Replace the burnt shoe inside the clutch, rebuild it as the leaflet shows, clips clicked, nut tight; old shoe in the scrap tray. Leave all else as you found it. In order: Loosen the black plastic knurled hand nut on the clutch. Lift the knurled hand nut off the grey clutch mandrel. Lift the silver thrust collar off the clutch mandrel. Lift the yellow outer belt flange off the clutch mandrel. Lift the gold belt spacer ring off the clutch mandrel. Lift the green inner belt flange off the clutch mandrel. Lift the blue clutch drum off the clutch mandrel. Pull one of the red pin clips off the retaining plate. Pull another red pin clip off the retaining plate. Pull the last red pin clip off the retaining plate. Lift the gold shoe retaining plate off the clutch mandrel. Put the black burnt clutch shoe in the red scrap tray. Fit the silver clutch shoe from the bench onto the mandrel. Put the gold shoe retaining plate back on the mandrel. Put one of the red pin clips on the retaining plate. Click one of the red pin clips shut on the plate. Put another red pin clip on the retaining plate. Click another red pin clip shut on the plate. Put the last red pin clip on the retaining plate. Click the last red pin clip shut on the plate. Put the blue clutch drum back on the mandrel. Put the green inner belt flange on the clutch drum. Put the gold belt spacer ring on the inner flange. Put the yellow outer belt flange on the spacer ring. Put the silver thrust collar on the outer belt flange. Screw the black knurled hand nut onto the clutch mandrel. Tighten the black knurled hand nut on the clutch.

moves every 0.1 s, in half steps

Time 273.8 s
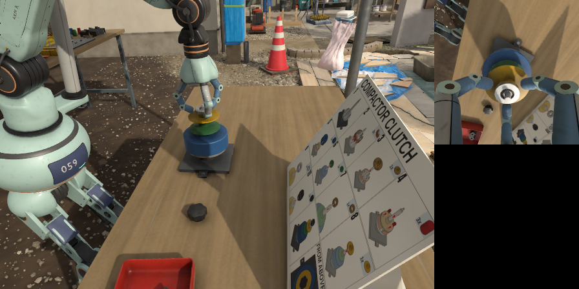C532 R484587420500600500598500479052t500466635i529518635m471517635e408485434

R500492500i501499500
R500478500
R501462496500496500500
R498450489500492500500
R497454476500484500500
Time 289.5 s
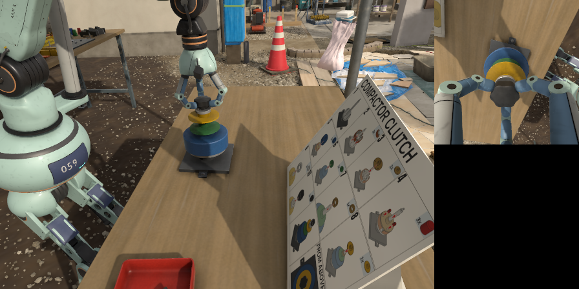C532 R484583420501600500409501542036t500471632i521511632m478512632e406483435

R500498500500534500500
R500498500502566501500
R500498500502594501500
R498498499500606500500
R498498499501610498500
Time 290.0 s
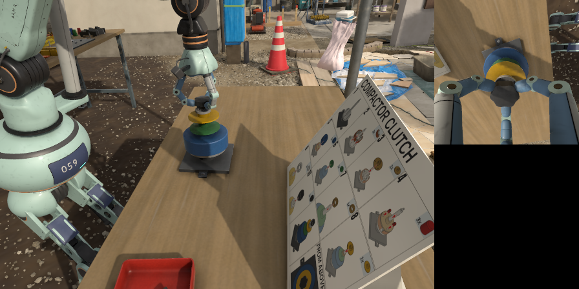C532 R484583420500600499454501589036t500471632i521511632m478512632e406483435

R497498498503610499500
R497498498503612499500
R497498498502612501500t500508497i487493493m515492491
R495498497500610500500
R495498497500608500500
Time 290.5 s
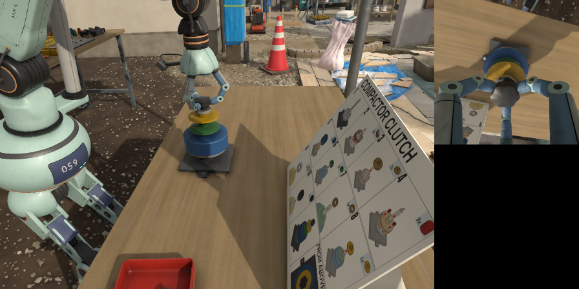C532 R484583420500600500544500590036t500472632i521512633m477512633e406484435

R494498498503608499500t500506498i488493493m514492492
R494498498503608499500t500505498
R494498498501610498500i489493493m513492492
R493498500500610500500t500504498
R493498500502610501500m512492492
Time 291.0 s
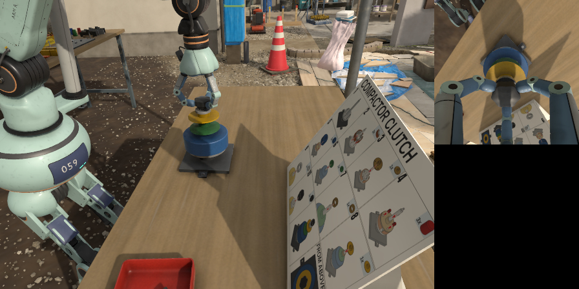C532 R485583420500600499600500501036t500473632i521513633m478514633e406484435

R493498500503610499500i489493493
R492498502501610498500
R492498502500610500500i487493492m513491492
R493498503500610500500t500504498i486492491m513490491
R493498503501610498500t500505498i485492491
